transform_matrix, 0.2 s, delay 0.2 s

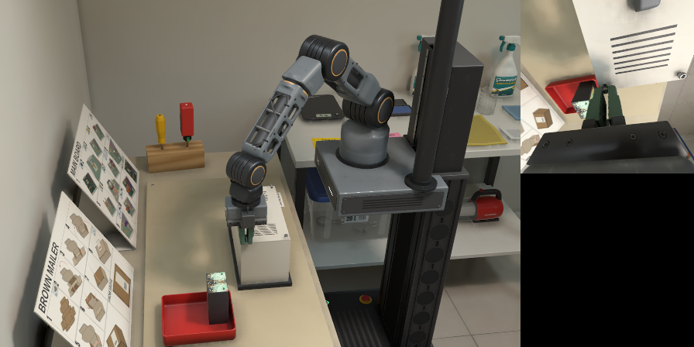R 448 343 981, 0 1 -100, -100 0 0, 8. Base. Camera 595 1575 1920, -12 -84 -52, -99 13 2
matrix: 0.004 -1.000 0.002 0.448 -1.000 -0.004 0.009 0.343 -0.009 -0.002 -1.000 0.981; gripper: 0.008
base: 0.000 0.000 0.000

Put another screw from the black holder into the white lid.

matrix: 0.004 -1.000 0.002 0.448 -1.000 -0.004 0.009 0.343 -0.009 -0.002 -1.000 0.974; gripper: 0.000
